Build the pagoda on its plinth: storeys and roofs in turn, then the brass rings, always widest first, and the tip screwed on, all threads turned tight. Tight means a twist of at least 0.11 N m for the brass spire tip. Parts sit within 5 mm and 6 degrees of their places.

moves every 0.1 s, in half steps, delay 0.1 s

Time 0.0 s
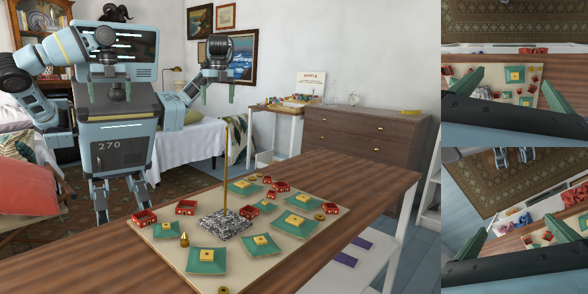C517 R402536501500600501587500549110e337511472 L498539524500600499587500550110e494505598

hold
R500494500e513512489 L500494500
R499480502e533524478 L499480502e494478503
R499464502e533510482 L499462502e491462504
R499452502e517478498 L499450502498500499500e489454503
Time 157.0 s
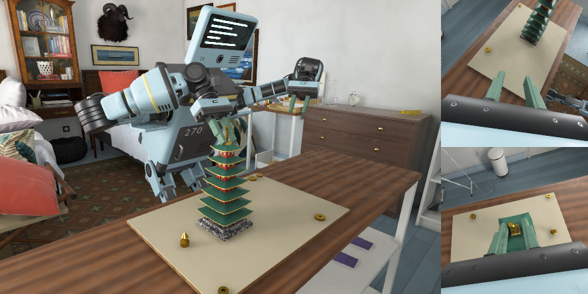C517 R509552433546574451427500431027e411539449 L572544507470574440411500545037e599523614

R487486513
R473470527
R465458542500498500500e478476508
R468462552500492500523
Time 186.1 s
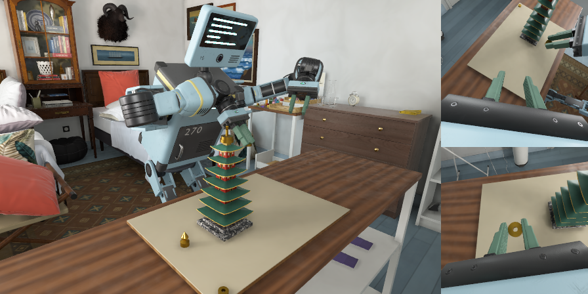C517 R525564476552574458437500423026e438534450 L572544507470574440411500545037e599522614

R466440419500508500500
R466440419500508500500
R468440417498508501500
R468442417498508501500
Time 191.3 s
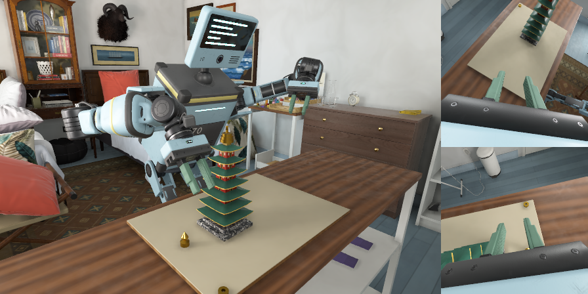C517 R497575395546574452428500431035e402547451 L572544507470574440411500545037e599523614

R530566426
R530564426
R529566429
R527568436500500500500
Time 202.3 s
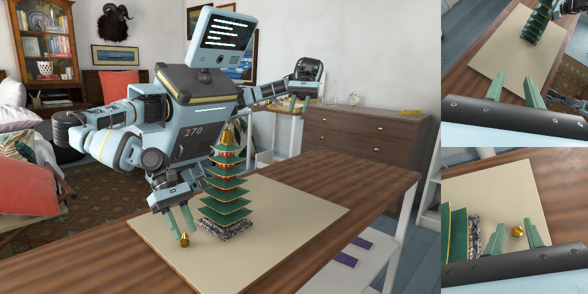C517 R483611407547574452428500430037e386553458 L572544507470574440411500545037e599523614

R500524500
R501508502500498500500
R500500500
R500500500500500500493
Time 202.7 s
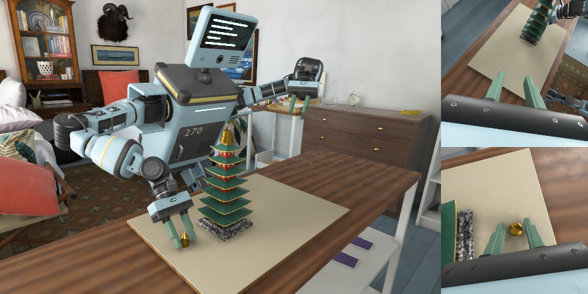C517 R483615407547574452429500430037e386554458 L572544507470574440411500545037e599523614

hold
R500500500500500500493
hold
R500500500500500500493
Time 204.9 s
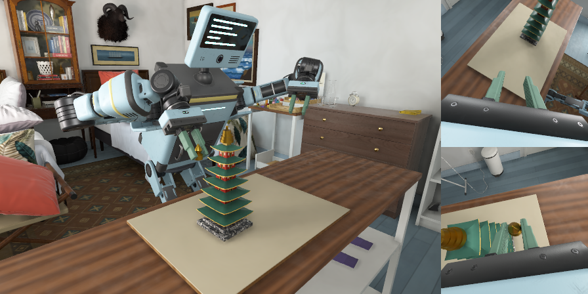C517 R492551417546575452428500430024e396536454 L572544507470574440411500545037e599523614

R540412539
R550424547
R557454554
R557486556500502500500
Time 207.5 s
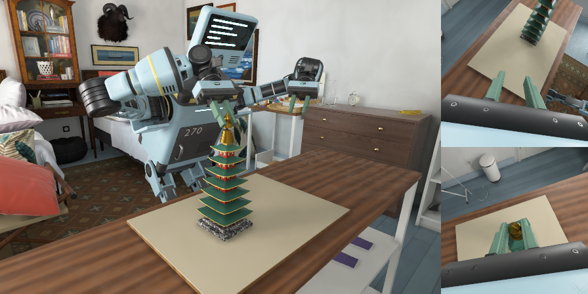C517 R508540433537574444417500445024e417526451 L572544507470574440411500545037e599523614

R498502501502526499500
R498502501500528500500
R498502501500528500500
R498502501500526500500
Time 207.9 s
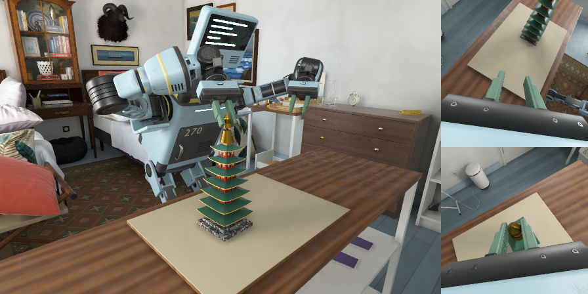C517 R508540432525574437407500463024e423524451 L572544507470574440411500545037e599523614

R498502501501522502500
R500502500501516502520
R501502502500508500500
hold
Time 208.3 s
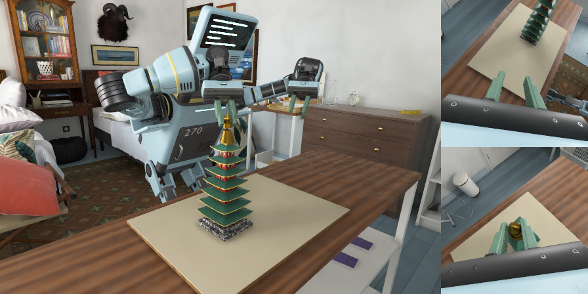C517 R508541432516574435403500476034e427523451 L572544507470574440411500545037e599523614

hold
R500500500503500500500
R500500500510500502500
R498500501519500505500
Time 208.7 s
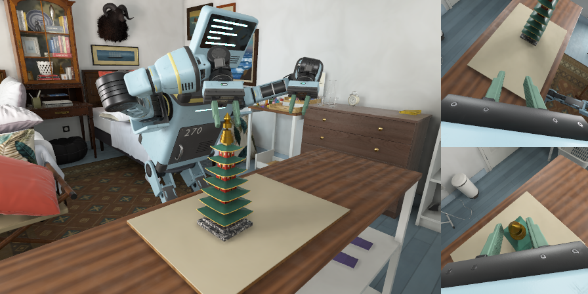C517 R508541432516575436403500477044e427523451 L572544507470574440411500545037e599523614

R498502501529500507500e509484505
R500502503533500509500e508474509
R498502504535500508500
R498502504538500508500
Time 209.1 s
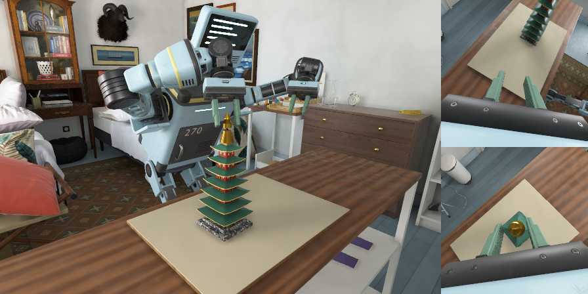C517 R507541433511588453403500477044e429519453 L572544507470574440411500545037e599523614

R500502503538500508500e521484506
R500502503536500509500
R498500504536500509500e525484508
R498504504536500509500e526484510
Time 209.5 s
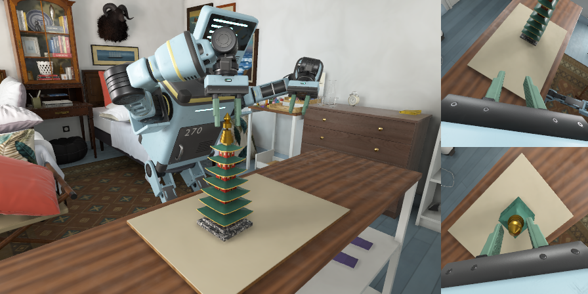C517 R507541434504599483403500476044e434517454 L572544507470574440411500545037e599523614

R498500504529500507500
R500500503522500505500e518492506
hold
hold
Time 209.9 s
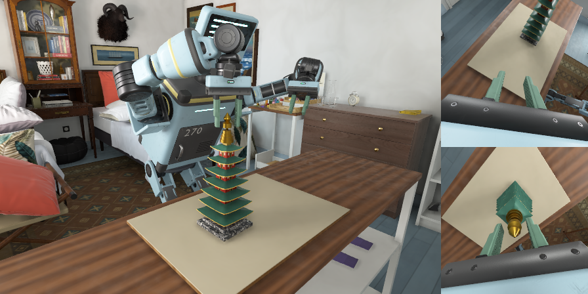C517 R507541434500600500403500477044e438514455 L572544507470574440411500545037e599523614

hold
hold
hold
R499500498501494502493
R499500498501458502500
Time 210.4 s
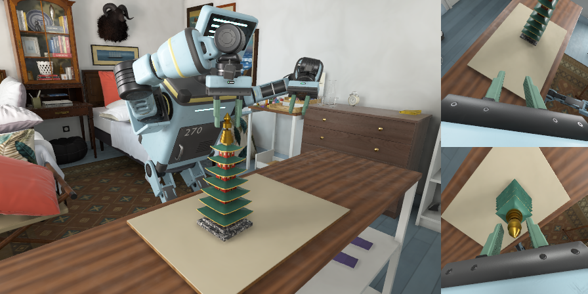C517 R507541434500600500403500476044e438515455 L572544507470574440411500545037e599523614

R500502500500418500500e497502500
R500502500502398499495e497492503
R500500500503394500500
R500498500500396500500
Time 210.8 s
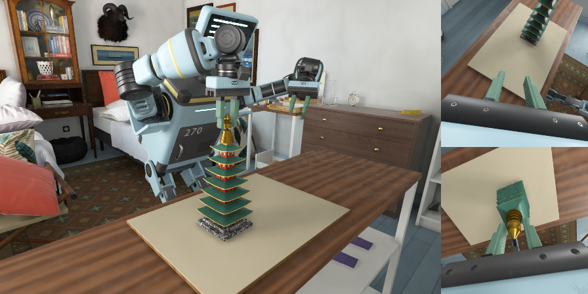C517 R507541434500600500434500425032e438514456 L572544507470574440411500545037e599523614

R500500500500396500500
R500500500501394502500e500494503
R500500500501394502500
R500498500502396499500e498494501
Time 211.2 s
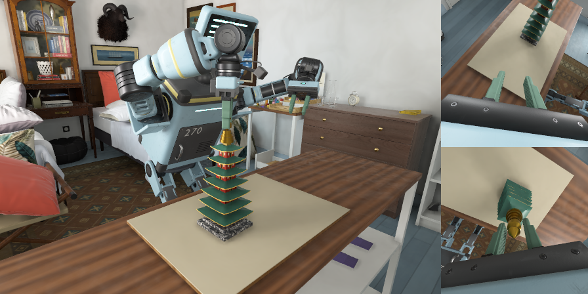C517 R507541434500600500506500400032e438514456 L572544507470574440411500545037e599523614

R500502500502396499500
R500500500500396500500
R500502500501402502500e497498503
R500500500501438502500
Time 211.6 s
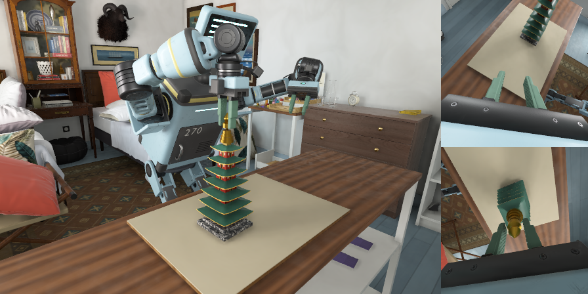C517 R507541434500600500574500433032e438514455 L572544507470574440411500545037e599523614

R500498500500478500500
hold
hold
hold
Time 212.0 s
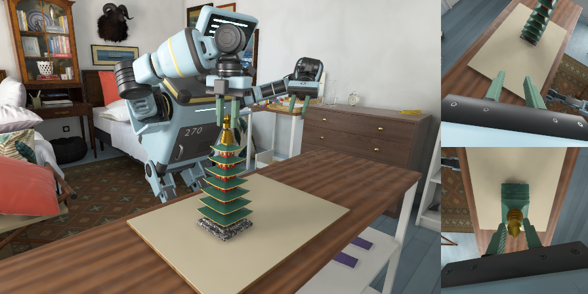C517 R507541434500600500585500448032e438514456 L572544507470574440411500545037e599523614

hold
R501500502500500500468
hold
hold
hold
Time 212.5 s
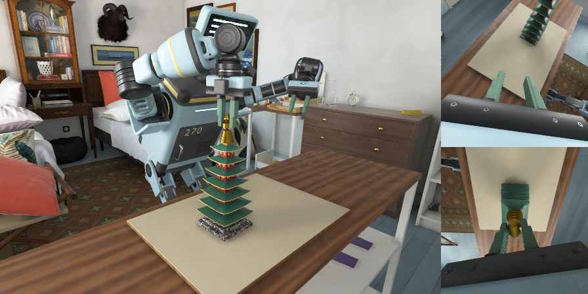C517 R507541434500600500585500448024e438514456 L572544507470574440411500545037e599523614

R500500500500502500500
R500502500500516500500
R500502500500534500500
R500502500500564500500e498490504
R500502500500590500500
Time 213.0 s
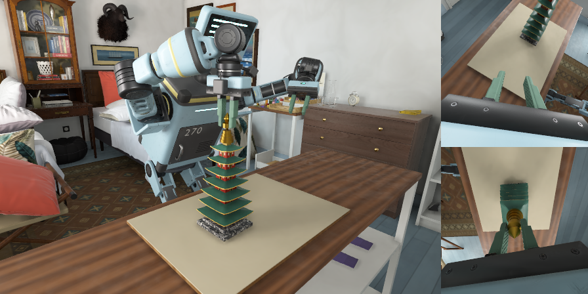C517 R507541434500600500574500433024e438513456 L572544507470574440411500545037e599523614

R500502500500602500500
R500502500497602500500
R500502500497604500500
R500502500499604498500e497484505
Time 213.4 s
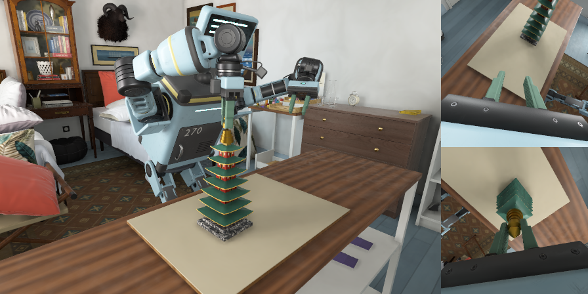C517 R507541434500600500508500400024e437512457 L572544507470574440411500545037e599523614

R500502500500604500500
R500502500498604501500
R500502500498604501500
R500502500497604500500
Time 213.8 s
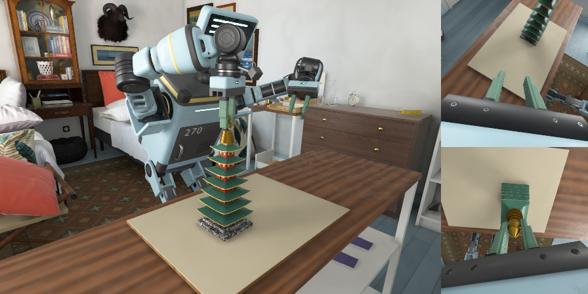C517 R507541434500600500436500423024e437509458 L572544507470574440411500545037e599523614

R500502500497604500500e499486506
R500500500498604501500
R500500500498604501500
R500500500498604501500
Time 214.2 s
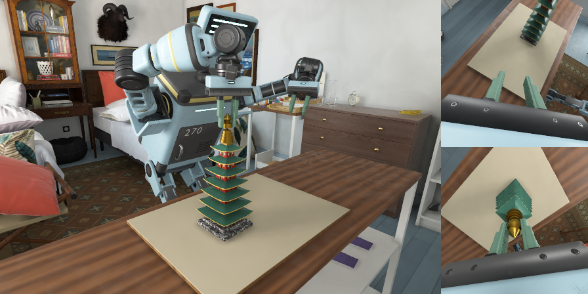C517 R507541434500600500400500491024e436507459 L572544507470574440411500545037e599523614

R500500500498604501500e500484510
R500500500500604500500
R500500500500604500500
R500500500498604501500
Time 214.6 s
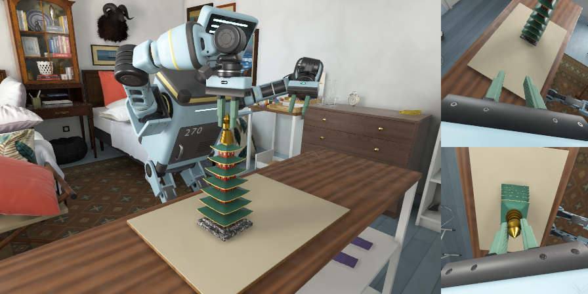C517 R507541434500600500423500563024e437504461 L572544507470574440411500545037e599523614

R500500500498602501500e502482512
R500500500498596501500
R500500500499560498500
R500500500499522498500
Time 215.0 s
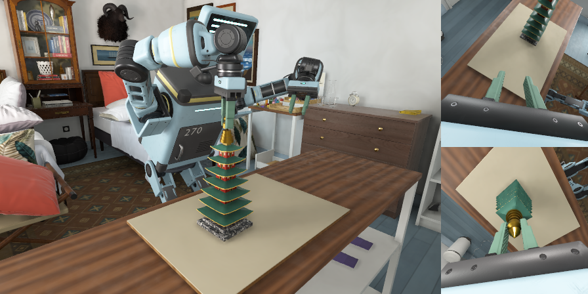C517 R507541434500600500483500599024e437501463 L572544507470574440411500545037e599523614

hold
hold
R500500500500500500510
R500500500500500500509
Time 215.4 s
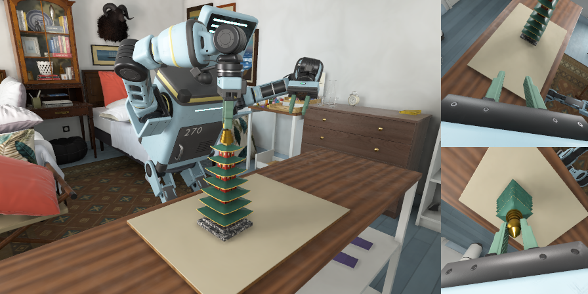C517 R507541434500600500487500599025e437501463 L572544507470574440411500545037e599523614

hold
hold
R500500500498492501500
R500500500500456500500
